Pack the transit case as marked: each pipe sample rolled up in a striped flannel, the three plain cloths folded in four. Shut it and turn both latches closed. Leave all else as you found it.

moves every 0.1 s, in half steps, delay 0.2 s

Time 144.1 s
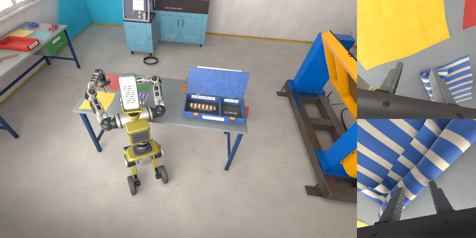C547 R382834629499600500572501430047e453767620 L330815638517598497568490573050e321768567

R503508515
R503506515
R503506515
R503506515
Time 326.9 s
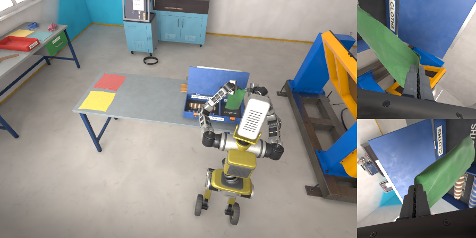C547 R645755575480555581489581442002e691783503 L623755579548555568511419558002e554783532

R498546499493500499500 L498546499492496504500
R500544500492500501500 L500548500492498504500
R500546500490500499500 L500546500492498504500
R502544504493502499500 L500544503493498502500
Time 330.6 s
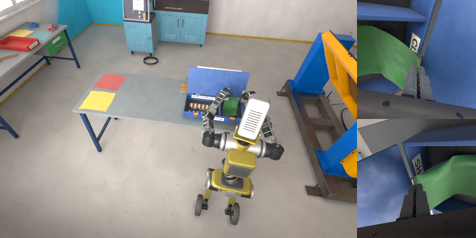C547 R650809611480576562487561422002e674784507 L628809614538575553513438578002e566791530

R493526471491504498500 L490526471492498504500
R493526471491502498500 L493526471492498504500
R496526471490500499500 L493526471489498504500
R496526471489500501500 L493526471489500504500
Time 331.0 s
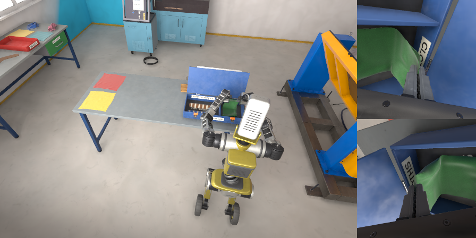C547 R648814605482579559486557419002e677790505 L626814608536579549513443581002e563795529

R496526471489502501500 L495526472489500504500
R495526472490502499500 L495526472489498504500
R496526471490500499500 L495526472490498505500
R496526471489500501500 L495526472492500504500
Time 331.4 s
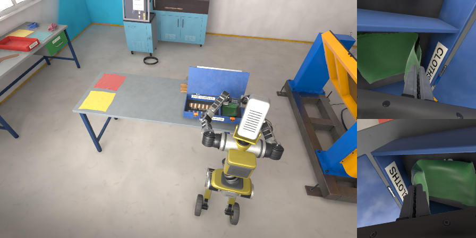C547 R647820598483583553485551415002e679795504 L625820602534584543514450586002e561799528

R496528473487502500500 L493528471489500504500
R496526473488502498500 L495526472489498504500
R495526472488500498500 L495526472490498505500
R496528471488500498500 L495528472490500505500
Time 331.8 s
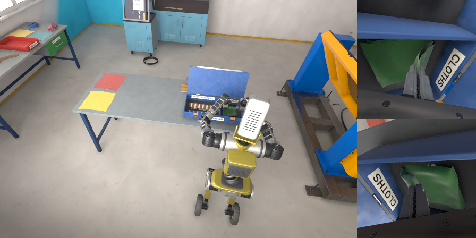C547 R647826592483587546485544411002e680798502 L624826596531587537515457589002e560802527

R495528472490502499500 L495528472489500504500
R496528473490502499500 L495528475489498504500
R497528476490500499500 L495528475492498504500
R497528479492500501500 L495528478493500502500
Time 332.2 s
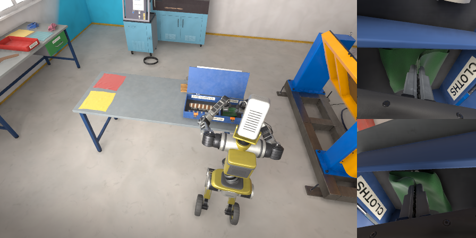C547 R645832586484591539484537408002e681802501 L623832590528591530515464592002e558805525

R499518486 L498518487
Re495508496
L498502499499500502500
hold
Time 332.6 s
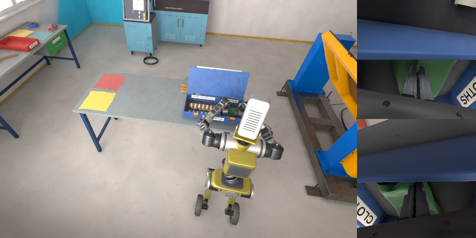C547 R645836583483592536484533407002e681805499 L623835587528592528515467593002e557807524

hold
hold
R502502501497500500500 L499502492493500502500
R502502501494498500500 L497502485486500504500
R502500501494498500500 L498502487487500502500
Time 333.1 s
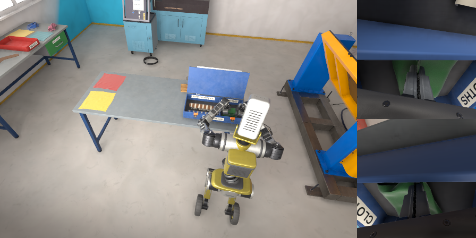C547 R645836583483592536484533407002e681805499 L623836586528592527516468593002e558807524

hold
hold
hold
R500494500501502498540 L499494502502498501540
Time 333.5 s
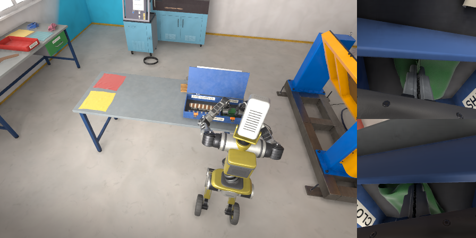C547 R645836583482593533485530406002e680803500 L623836584527594521516474595002e559806525

R500488500501502498540 L499490502502498501540
R500490500500500500537 L502490501500500500531
L500496500
L500500500
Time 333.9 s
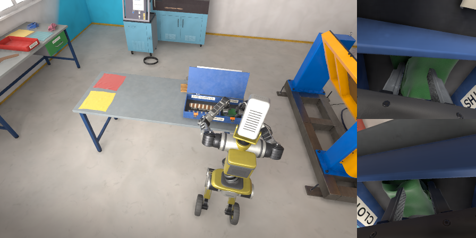C547 R645834583483593533484531406051e680803500 L622835584526594521516474595052e559806525

R497500500
hold
hold
R500500500
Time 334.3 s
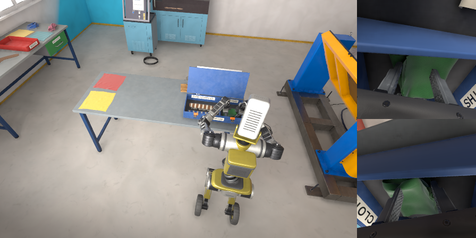C547 R645834583483593533484531406052e680803500 L622834584526594521516474595052e559805525

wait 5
R501474496499500502500 L500474503503500500500
R501448490496500502500 L499448507
R505438491 L496438505503500500500
R508442494498500499500 L495440503504500501500
R511442496501500496500 L489440504506500502500
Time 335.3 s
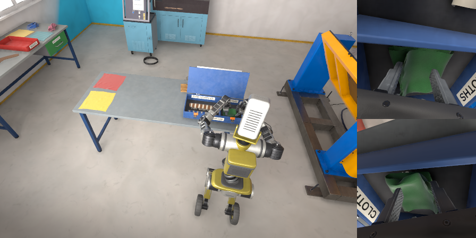C547 R645827582482593532484529406052e681799502 L622827585526594523516473595052e559802527

R513440498502502494500 L486440501505498504500
R514442499502502494500 L485440503505498504500e501476508
R516442500504502495500 L486442507506500502500
R520442501505502494500 L484444510507498504500e490460512
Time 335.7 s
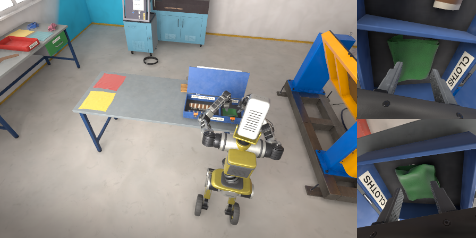C547 R648814581485593533484531406052e682793504 L620814586524593526515469594052e559796529

R523444504505502494500e517462504 L480444512507498504500e484454513
R525444505508502494500e520460504 L478444513507498504500
R526450506507502495500 L478448513507498504500
R516468506503500497500 L485468508
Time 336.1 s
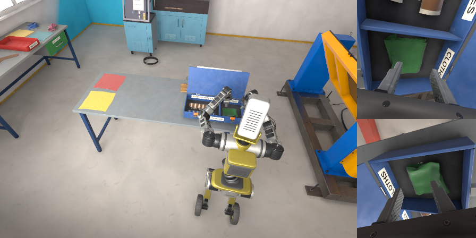C547 R652801582490592537484535408052e686785505 L616801588522592532515465592052e556787532

L495490503502500501500
hold
hold
hold
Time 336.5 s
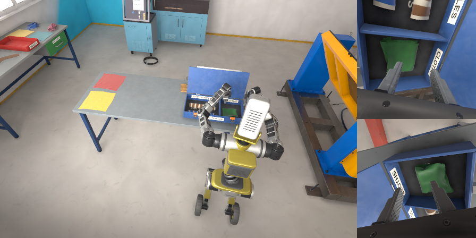C547 R655795582492592539485537409052e686782505 L613795589520592534515462591052e556785532

hold
B500500501
B500500506
B501500513
B502500520
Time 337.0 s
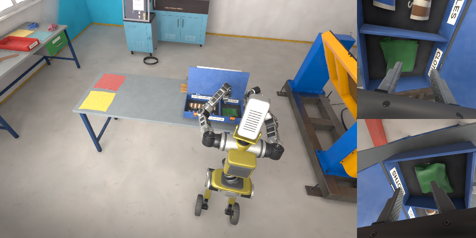C547 R654796583492592539485538408052e686782506 L612795589519592535515462591052e555785532

B502500526
B502500533
R498500499 L497500500 B502500539
R497500500 B503500545
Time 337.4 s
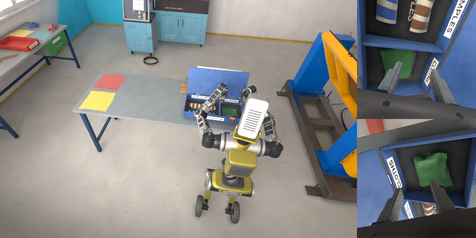C547 R642796587489592538493537408052e680782512 L600795590517592536508462592052e548785528

B504500550
B504500556
L498500499 B504501561
B504501565
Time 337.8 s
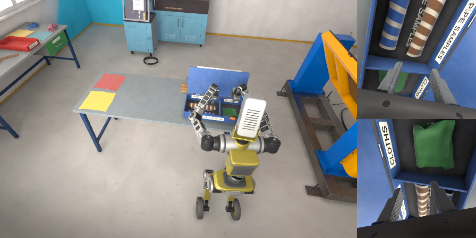C547 R619796592483592536507537408052e667782524 L576796588511592538493462592052e534785519

B505500568
R498500499 B505500572
B505500576
B505500578
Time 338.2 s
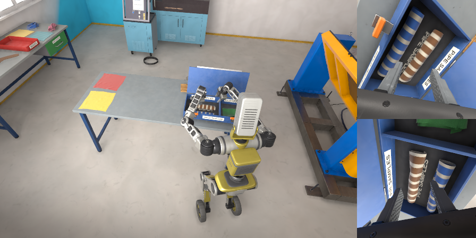C547 R586796592476592531526537411052e647782536 L545795580503592540474462589052e518785503

B505501580
L500500500 B506501582
B506500583
B505500583
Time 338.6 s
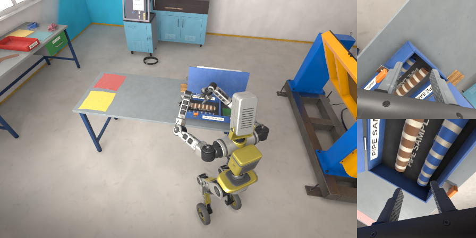C547 R547796583469592525547537420052e621782545 L511795562493592539453462580052e504785481

B505501582
B506501581
B506500580
B505500579
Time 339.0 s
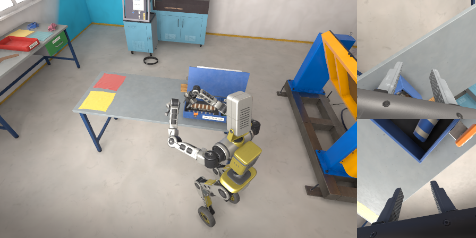C547 R512796565464592516566537435052e593782546 L482795535483592536434462565052e496785455

R500498500 B505500577
B505500574
B505500570
R502500501 B504501565
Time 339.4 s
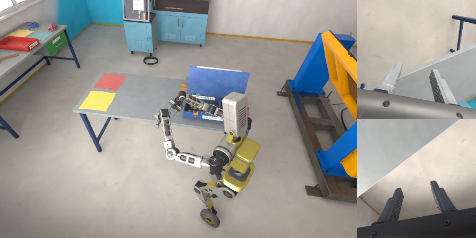C547 R484795541461592507580537452052e567782542 L462796505475592531421462548052e494785430

B504501561
B504500557
B504500552
L500500503 B503500546
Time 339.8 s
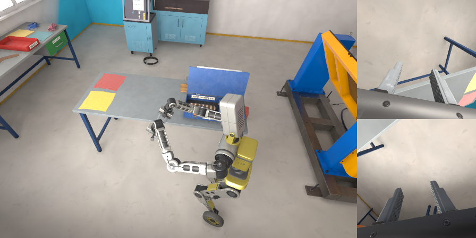C547 R466795517460592499587537468052e547782533 L451795477470592526413462532052e497785410

R502500501 B502500540
B502500535
B502500528
B502500521
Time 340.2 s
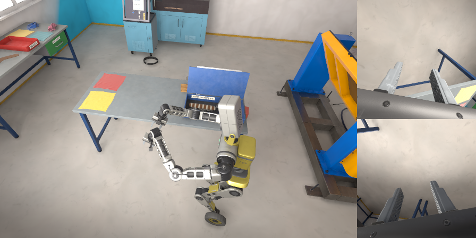C547 R457795499461592494590537480052e536782526 L448795458467592522410462520052e502785397

L500500503 B501500515
R500500503 B501500508
hold
B504500500
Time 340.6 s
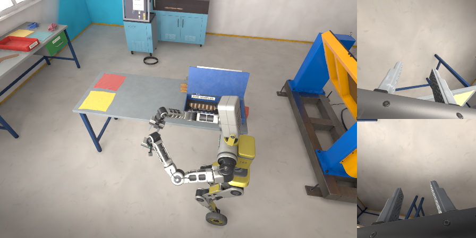C547 R454795492461592492591537484052e531782523 L447795450466592520409462516052e504785393

B510500500
B516500500
B522500500
B527500500
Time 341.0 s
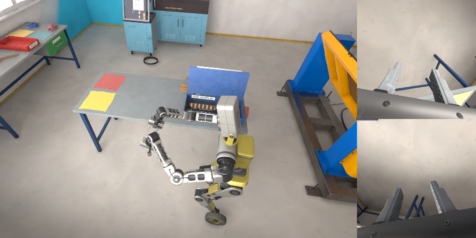C547 R450795493461592492591538484052e527782524 L443795452465592520409462516052e500785394

B532500501
B537500501
B541500500
B546500500
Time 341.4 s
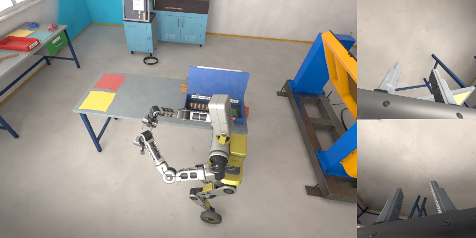C547 R437795496461592492591538484052e514782527 L429795454465592520409462516052e486785397

B550500500
B554500500
B557500500
B561500501
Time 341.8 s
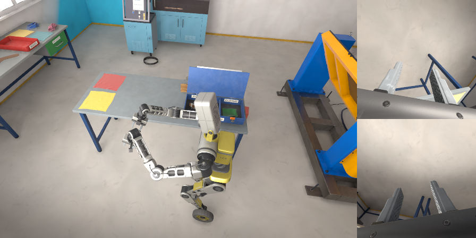C547 R415795501461592492591538484052e492782532 L408795459465592520409462516052e465785402

B564500501
B566500500
B568500500
B570500501
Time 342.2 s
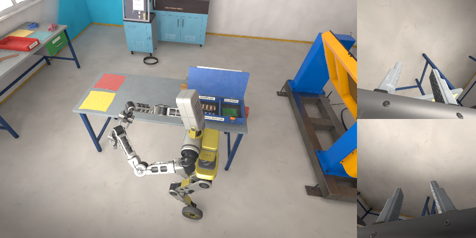C547 R388796507461592492591537484052e465782538 L380796465466592520409462516052e438785408

B571500501
B572500500
B573500500
B573500500
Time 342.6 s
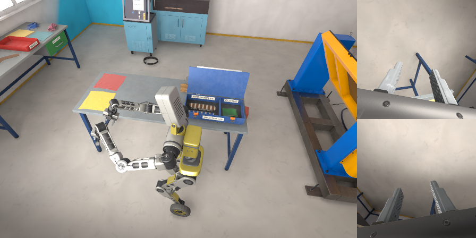C547 R357795514461592492591538485052e434782545 L350795472465592520409462515052e407785415

B572500501
B571500501
B570500500
B568500500
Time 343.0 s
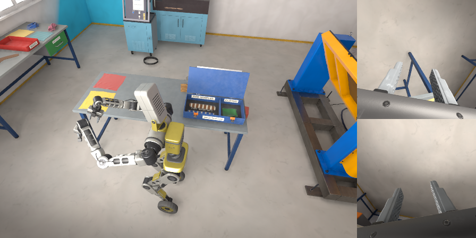C547 R325796521461592492591537485052e402782552 L318795479465592520409462515052e376785422

B566500500
B563500501
B561500501
B557500500
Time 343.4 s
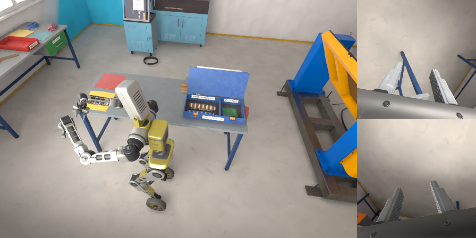C547 R296796528461592492591537485052e373782559 L289796486465592520409462515052e347785428

B554500500
B550500500
B546500500
B541500500
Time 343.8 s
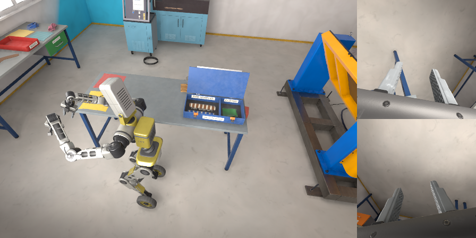C547 R272796533461592492592537485052e350782564 L265796491465592520409462515052e323785434

B536500501
B531500501
B526500500
B521500500
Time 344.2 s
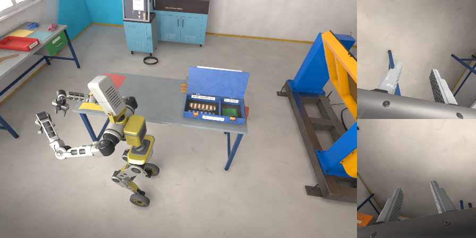C547 R256796536461592492592537485052e333782568 L249796494465592520409462515052e307785437

B515500500
B510500500
hold
B503500496
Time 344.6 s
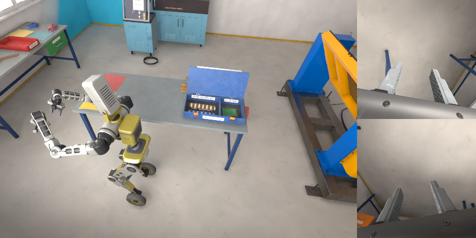C547 R249796538461592492592537485052e326782569 L242796496465592520409462515052e300785439

B506500487
B511500476
R499502504 L499502504 B517500466
B522499457
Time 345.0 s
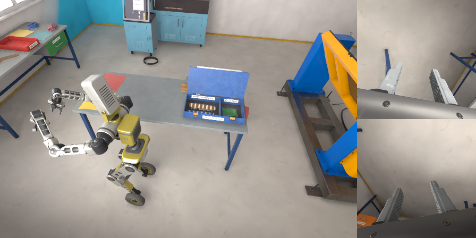C547 R249795544461592494591538482052e327782572 L240795502466592521409462519052e295785443

B526499449
B529499441
L500500503 B532498434
B534497429
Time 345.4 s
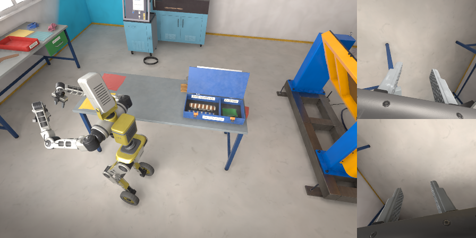C547 R248795570460592500587538468052e330782586 L233795530470592526413462532052e278785463

R502502504 B536497425
R502500501 B537498423
B537498422
B537497423
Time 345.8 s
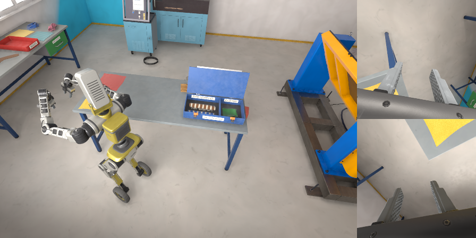C547 R255796607461592509577538449052e338782604 L231796572477592532423462551052e260785496

B536497425
B535498428
B532498433
B529498439
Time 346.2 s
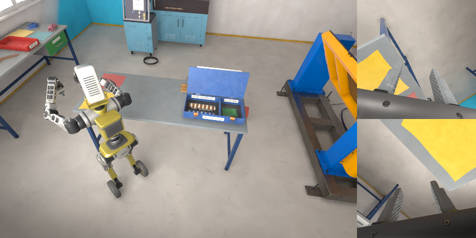C547 R270796642464592517563537432052e350782620 L239796614485592536437462568052e249785533

B526498446
B522499455
R498500499 L498500499 B517500464
B513500474
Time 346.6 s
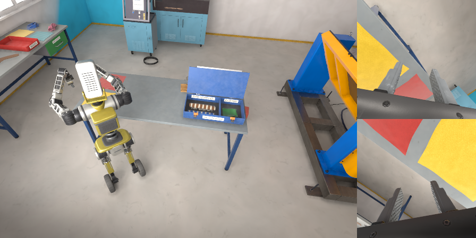C547 R286796666468592523551537423052e361782630 L250796642491592538449463578052e247785561

L498498496 B508500484
R497500497 L497500497
R497498497
R498498499
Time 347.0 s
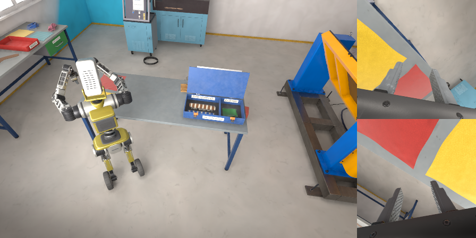C547 R292796672469592525547537420052e365782633 L255796651493592539454462580052e247785570

hold
hold
hold
R507500501498496496500 L502500486496514505500e488494490
R513502500498490493500 L503500471494526508500e476490479
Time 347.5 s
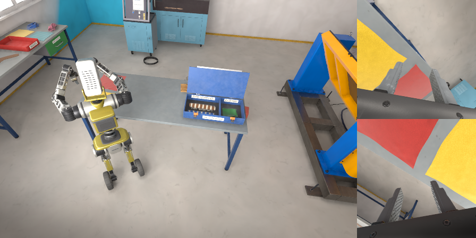C547 R291795672469592525547538420052e365782632 L254796650493592539453462580052e247785570

R516502500499490492500 L503500466491530508500e473484477
R516502500498490490497 L504502464491530508497e473480477
R516502500498490490497 L506502465491530508500e474480475
R514502499498490493500 L506500468491532508500e478480479
